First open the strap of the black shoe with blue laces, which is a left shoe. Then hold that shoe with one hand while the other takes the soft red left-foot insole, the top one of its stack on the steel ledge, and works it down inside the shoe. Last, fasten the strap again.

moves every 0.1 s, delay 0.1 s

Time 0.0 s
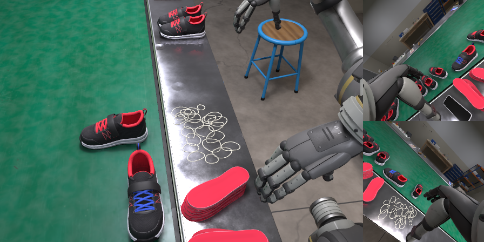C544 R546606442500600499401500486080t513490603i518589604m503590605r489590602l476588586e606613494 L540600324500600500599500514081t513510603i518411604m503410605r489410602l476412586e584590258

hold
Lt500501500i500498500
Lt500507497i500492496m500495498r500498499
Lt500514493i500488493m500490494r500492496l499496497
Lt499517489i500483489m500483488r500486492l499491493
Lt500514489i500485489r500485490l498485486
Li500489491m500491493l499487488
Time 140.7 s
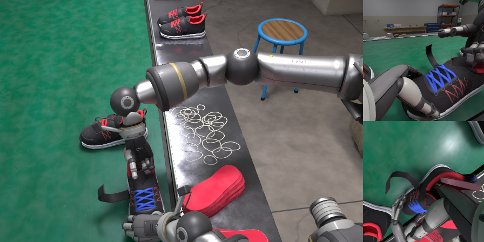C544 R473674375522533408505594535080t513489603i522620582m504616596r492533554l482533550e537630434 L477692362490579561599501514075t513505605i517418606m503417606r489413603l478420590e560651282

R500492500502500499500
R499492502505499499500
R499497505508498499500
R498501504510498499500
R498502504511498500500
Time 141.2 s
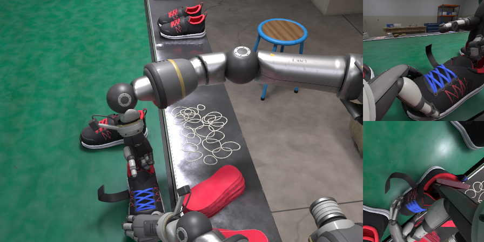C544 R473672376524542412506589544080t513489603i522619583m504616596r492533555l482533550e537627432 L477692362491579561599501514075t512505605i517418606m503417606r489413603l477420590e560651282

R498506507513498501500
R499511508514497502500
R499512506509498502500
R499511503501500501500
R499507500494502499500
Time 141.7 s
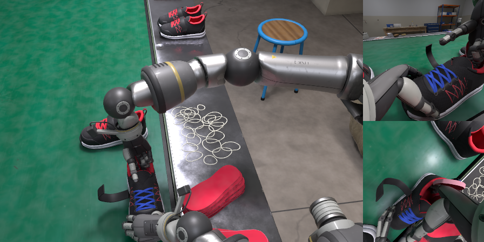C544 R472676379525559423502579561080t513489603i521618584m504615597r492533555l482533550e536625427 L478692362491579561599501514075t513505605i517418606m503417606r489413603l477420590e560651282

R499503497489502497500
R499500494486502497500
R501499492485502498500
R503499491484502500500
R504500492485502502500e506507522
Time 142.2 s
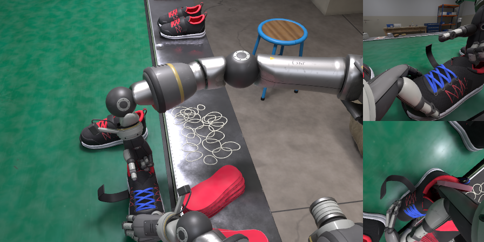C544 R473675377524541412506590544080t513489603i521621581m504617596r492533555l482533550e536629430 L477692362490579561599501514075t513505605i517418606m503417606r489413603l477420590e560651282

R503501494490501502500e505504516
R501502496e502503506
Re501502502
R500502500498500500500
R499501500
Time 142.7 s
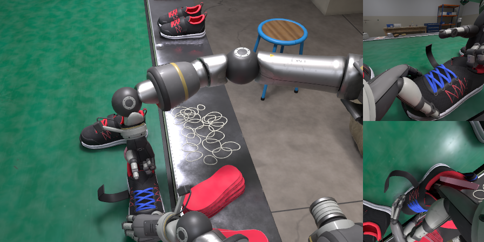C544 R474674375522532408505594534080t513489603i522619583m504616596r492533555l482533550e538630436 L477692362490579561599501514075t513505605i517418606m503417606r489413603l477420590e560651282

R499496500501500499500
R498492501504500498500
R497493502506499499500
R498498503508498500500
R498501504510498500500
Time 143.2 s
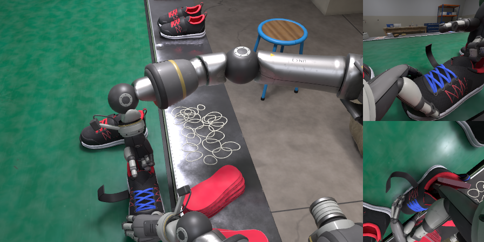C544 R473672376523538411506591540080t513489603i522619583m504616596r492533555l482533550e537628433 L477692362491579561599501514075t513505605i517418606m503417606r489413603l477420590e560651282

R498502505511498500500
R498507507514498501500
R499511508515498502500 Li500521502r500503501l500503501
R499511506
R499510503501500500500
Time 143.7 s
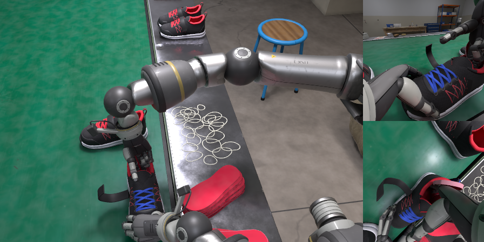C544 R473676379525558423502580561080t513489603i522618584m504616597r492533555l482533550e536625428 L477692362491579561599501514075t513505605i517417606m503417606r489413603l478420590e560651282

R499507500494501499500
R499503496489502498500 Lt498459498m500511500l500502501
R499500493486502497500
R501500491485502497500
R503501491484502500500e504508516 Li500522501l500504502
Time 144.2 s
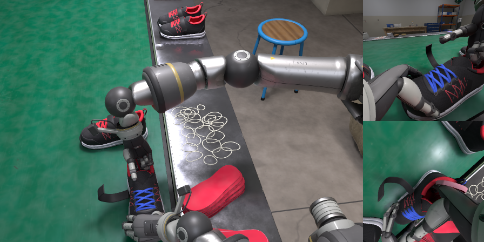C544 R472676378524546415506587549080t513489603i522619583m503619594r492533555l482533550e536628429 L477692362490579561599501514075t513505605i517417606m503417606r489413603l478419589e560651282

R504500491484502503500
R504501493489501502500
hold
R500503497497500500500
hold
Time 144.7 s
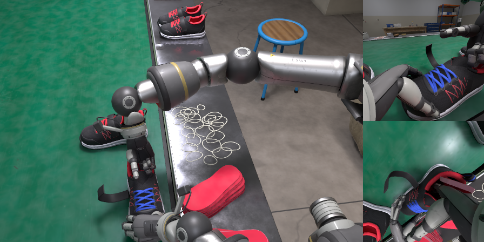C544 R474674375522533408505594535080t513489603i522620582m503616596r492533555l482533550e538630436 L477692362491579561599501514075t513505605i518417606m503417606r489413603l478420590e560651282

R500502498
R499497499500500498500
R498492500502500498500
R497492501505499499500
R498497504508498499500
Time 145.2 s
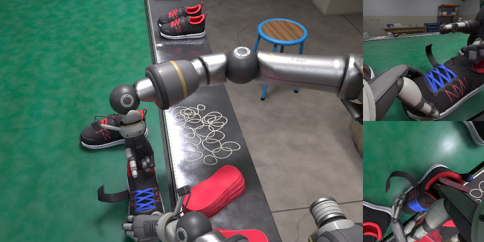C544 R473672375522535409506593538080t513489603i522619583m503616596r492533555l482533550e537629435 L477692362491579561599501514075t513505605i518418606m503417606r489413603l478420590e560651282

R498502504510498499500
R498503504511498500500
R498506507513498502500
R499510508515498502500
R500512506509498501500
